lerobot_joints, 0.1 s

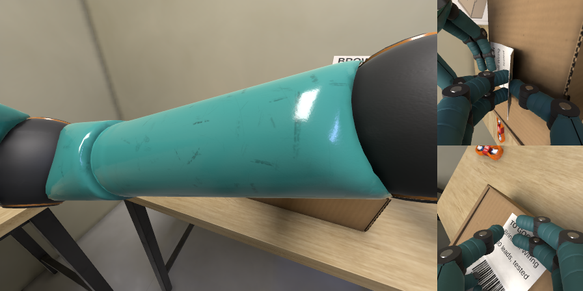R joints 53 27 -22 79 75 -73 88, 566 -31 107, 17 73 -67, 60 -61 -52, 11, tips 0 -16 146, 12 15 146, -12 9 145. L joints 54 15 -61 109 -8 -98 72, 483 -37 109, 82 -2 -57, -57 3 -82, 0, tips 0 7 144, 12 -7 146, -12 -6 146. Torso joints 474. Base. Head 20 30. Camera 192 30 271, 82 29 -50, 34 -94 0
{"right_j1.pos": 52.6, "right_j2.pos": 26.9, "right_j3.pos": -22.3, "right_j4.pos": 78.9, "right_j5.pos": 74.6, "right_j6.pos": -73.2, "right_j7.pos": 88.0, "right_grip.pos": 8, "right_thumb_x.pos": 0.0, "right_thumb_y.pos": -15.6, "right_thumb_z.pos": 145.5, "right_index_x.pos": 11.5, "right_index_y.pos": 14.8, "right_index_z.pos": 146.3, "right_middle_x.pos": -11.5, "right_middle_y.pos": 9.5, "right_middle_z.pos": 144.5, "left_j1.pos": 54.1, "left_j2.pos": 14.9, "left_j3.pos": -61.4, "left_j4.pos": 109.4, "left_j5.pos": -8.3, "left_j6.pos": -98.0, "left_j7.pos": 72.4, "left_grip.pos": 0, "left_thumb_x.pos": 0.0, "left_thumb_y.pos": 6.5, "left_thumb_z.pos": 144.3, "left_index_x.pos": 11.5, "left_index_y.pos": -6.6, "left_index_z.pos": 146.1, "left_middle_x.pos": -11.5, "left_middle_y.pos": -6.3, "left_middle_z.pos": 145.9, "t1.pos": 474.0, "forward.pos": 0.0, "left.pos": 0.0, "turn_left.pos": 0.0, "pan.pos": 19.9, "tilt.pos": 29.9}

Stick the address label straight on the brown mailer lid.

{"right_j1.pos": 51.7, "right_j2.pos": 26.8, "right_j3.pos": -22.2, "right_j4.pos": 79.6, "right_j5.pos": 74.6, "right_j6.pos": -73.2, "right_j7.pos": 88.2, "right_grip.pos": 19, "right_thumb_x.pos": 0.0, "right_thumb_y.pos": -15.5, "right_thumb_z.pos": 145.3, "right_index_x.pos": 11.5, "right_index_y.pos": 15.1, "right_index_z.pos": 146.4, "right_middle_x.pos": -11.5, "right_middle_y.pos": 35.6, "right_middle_z.pos": 150.5, "left_j1.pos": 54.6, "left_j2.pos": 14.9, "left_j3.pos": -60.9, "left_j4.pos": 109.3, "left_j5.pos": -8.0, "left_j6.pos": -98.0, "left_j7.pos": 72.0, "left_grip.pos": 0, "left_thumb_x.pos": 0.0, "left_thumb_y.pos": 7.6, "left_thumb_z.pos": 143.9, "left_index_x.pos": 11.5, "left_index_y.pos": -7.2, "left_index_z.pos": 146.1, "left_middle_x.pos": -11.5, "left_middle_y.pos": -6.9, "left_middle_z.pos": 145.9, "t1.pos": 473.2, "forward.pos": 0.2, "left.pos": 0.0, "turn_left.pos": 0.0, "pan.pos": 19.8, "tilt.pos": 29.9}
